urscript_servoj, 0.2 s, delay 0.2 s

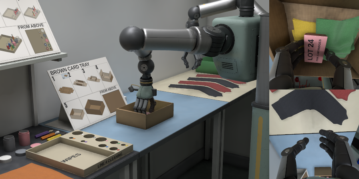R joints 120 35 -122 100 -73 21 -42, 550 -222 165, 1 0 -100, -98 -22 -1, 30, tips 0 -24 145, 23 23 147, 0 23 146, -23 23 147. L joints 112 73 -128 134 -74 -6 -111, 348 339 38, -1 0 -100, 18 -98 0, 51, tips 0 35 145, 23 -33 147, 0 -33 147, -23 -33 147. Torso joints 686. Base. Camera -1010 1658 646, 71 -65 -25, -68 -74 -1
servoj([2.0970, 0.6165, -2.1218, 1.7372, -1.2677, 0.3740, -0.7289]) # right
rq_move(195) # right
set_thumb([0.000, -0.024, 0.145]) # right
set_index([0.023, 0.023, 0.147]) # right
set_middle([0.000, 0.023, 0.146]) # right
set_ring([-0.023, 0.023, 0.147]) # right
servoj([1.9624, 1.2672, -2.2312, 2.3411, -1.2897, -0.1082, -1.9385]) # left
rq_move(152) # left
set_thumb([0.000, 0.035, 0.145]) # left
set_index([0.023, -0.033, 0.147]) # left
set_middle([0.000, -0.033, 0.147]) # left
set_ring([-0.023, -0.033, 0.147]) # left
set_torso([0.686])
set_base([0.000, 0.000, 0.0000])

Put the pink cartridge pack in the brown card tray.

servoj([2.0968, 0.6157, -2.1218, 1.7361, -1.2679, 0.3745, -0.7292]) # right
rq_move(194) # right
set_index([0.023, 0.023, 0.146]) # right
set_middle([0.000, 0.022, 0.146]) # right
set_ring([-0.023, 0.022, 0.147]) # right
servoj([1.9489, 1.2614, -2.2349, 2.3336, -1.2774, -0.1191, -1.9421]) # left
rq_move(183) # left
set_thumb([0.000, 0.028, 0.143]) # left
set_index([0.023, -0.030, 0.146]) # left
set_middle([0.000, -0.030, 0.146]) # left
set_ring([-0.023, -0.030, 0.146]) # left
set_base([0.000, 0.000, -0.0003])
